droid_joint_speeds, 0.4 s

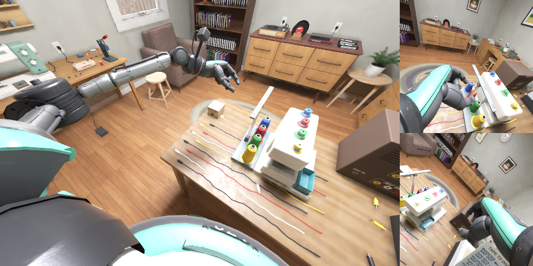R joints 84 117 -41 128 106 -76 19, 315 -400 547, 14 0 -99, 99 0 14, 18, tips 15 24 124, 15 70 125, 7 43 74, -10 40 66, -21 39 59. L joints 72 52 -69 94 102 -37 37, 563 65 374, -13 -79 -60, -98 17 -2, 22, tips 15 -21 124, 15 -73 125, 6 -43 74, -10 -40 66, -21 -39 59. Torso joints 333. Base. Head 20 48. Camera 93 27 645, 59 23 -77, 34 -94 -2

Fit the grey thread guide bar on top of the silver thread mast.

[0.00, 0.00, 0.00, 0.00, 0.00, 0.00, 0.00, 0.81, 0.000, 0.000, 0.000, 0.000, 0.000, 0.000, 0.000, 0.000, 0.000, 0.000, 0.000, 0.000, 0.000, 0.000, 0.000, 0.15, 0.55, 0.05, 0.54, -0.24, -0.24, 0.26, 0.39, 0.000, 0.055, 0.000, 0.000, -0.055, -0.001, 0.000, 0.000, 0.000, 0.000, 0.000, 0.000, 0.000, 0.000, 0.000, 0.000, 0.000, 0.000, 0.000, 0.00, 0.00]
